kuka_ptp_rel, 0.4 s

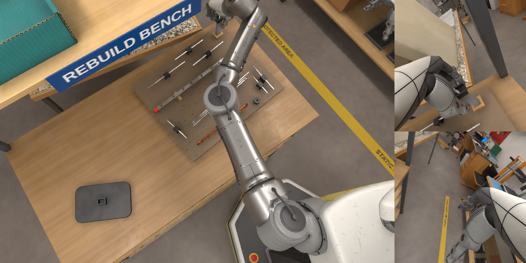R joints 69 74 -38 100 -107 86 -141, 632 -298 275, 0 0 -100, 100 0 0, 104, tips 9 -10 133, 25 112 135, 7 113 135, -11 113 131. L joints 77 25 -59 53 41 -78 68, 884 169 116, 0 0 -100, -90 -43 0, 38, tips 14 -24 134, 25 -77 136, 6 -78 136, -11 -43 71. Torso joints 611. Base. Camera 150 441 1098, 29 -7 -95, -24 -97 0

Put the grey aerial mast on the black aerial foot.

L: PTP_REL {A1 -0.14, A2 -0.04, A3 -0.03, A4 -0.08, A5 -0.08, A6 0.17, A7 0.01}
L: GRIP(34.3)
L: SET_thumb({thumb_x 0.3, thumb_y -3.0, thumb_z 0.0})
L: SET_index({index_x 0.0, index_y 3.0, index_z 0.0})
L: SET_middle({middle_x 0.0, middle_y 2.2, middle_z -0.1})
